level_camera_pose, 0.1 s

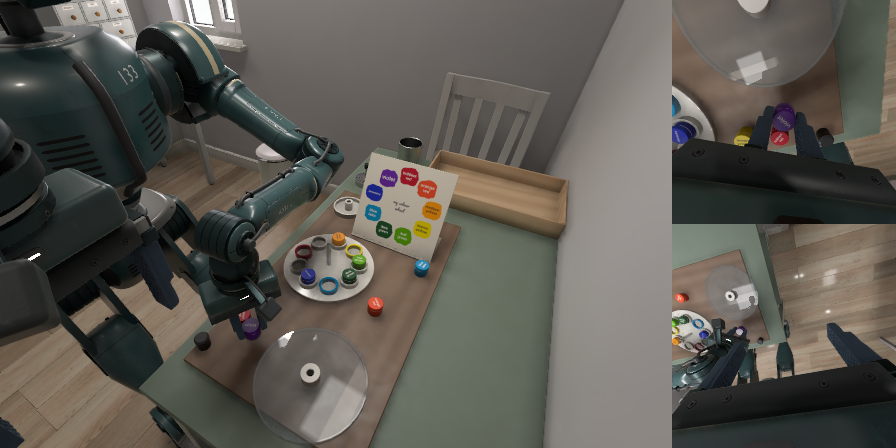R -175 228 126, 0 100 0, -49 0 -87, 110. L -145 507 328, 0 100 0, -87 0 -50, 28. Base. Camera 566, 0 64 76, 100 0 0
R456557282500600500451500413110 L464627332500600500413500450028 B500500500

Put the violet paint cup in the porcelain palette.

L468623342500600500413500450026
